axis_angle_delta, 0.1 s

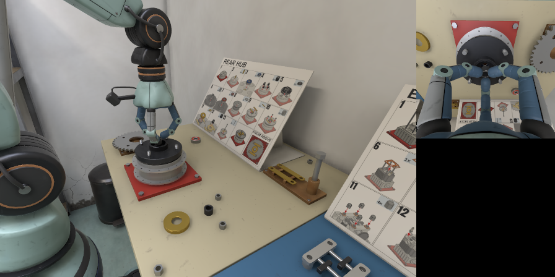R 233 33 105, -1 0 -100, 53 85 0, 12, tips 0 -15 132, 12 7 132, -12 7 132. Base. Camera 66 -462 345, 49 76 -42, 84 -54 1

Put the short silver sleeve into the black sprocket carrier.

position: 0.0 0.0 -0.6; gripper: 0.0; thumb: 0.0 0.5 -0.3; index: -0.8 -0.5 -0.6; middle: 0.7 -0.4 -0.5
